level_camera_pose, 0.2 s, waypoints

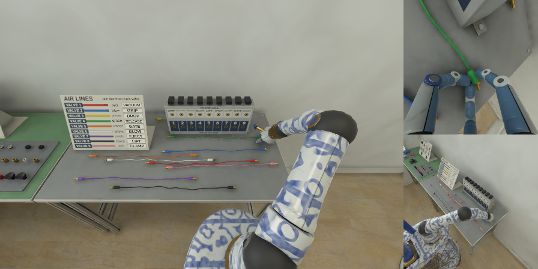R 359 739 637, -2 85 52, 85 -26 45, 9, tips 0 -10 133, 16 9 150, -9 4 132. Base. Head 0 48. Camera 1595, 0 74 67, 100 0 0
R590685409498585552585474545009t500500500i500500500m500500500 B500500500 E500500

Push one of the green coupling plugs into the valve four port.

R590684408498586552585475545000i489494495m501501500
